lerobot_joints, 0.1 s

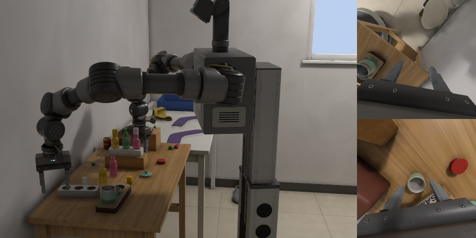R joints 86 66 -123 113 -57 -15 84, 373 -446 53, -1 0 -100, -76 65 0, 66. L joints 98 14 -126 65 -61 21 68, 641 220 152, 0 0 -100, 97 25 0, 68. Torso joints 830. Camera 309 1539 733, -6 -96 -26, -100 7 0
{"right_j1.pos": 86.5, "right_j2.pos": 65.7, "right_j3.pos": -122.6, "right_j4.pos": 113.0, "right_j5.pos": -57.3, "right_j6.pos": -14.5, "right_j7.pos": 84.0, "right_grip.pos": 60, "left_j1.pos": 97.6, "left_j2.pos": 14.0, "left_j3.pos": -126.2, "left_j4.pos": 64.8, "left_j5.pos": -61.1, "left_j6.pos": 20.7, "left_j7.pos": 68.3, "left_grip.pos": 61, "t1.pos": 829.5}

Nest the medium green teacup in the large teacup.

{"right_j1.pos": 85.3, "right_j2.pos": 65.4, "right_j3.pos": -122.6, "right_j4.pos": 112.2, "right_j5.pos": -56.1, "right_j6.pos": -14.9, "right_j7.pos": 83.4, "right_grip.pos": 60, "left_j1.pos": 97.7, "left_j2.pos": 14.0, "left_j3.pos": -126.2, "left_j4.pos": 64.9, "left_j5.pos": -61.1, "left_j6.pos": 20.6, "left_j7.pos": 68.4, "left_grip.pos": 61, "t1.pos": 829.6}
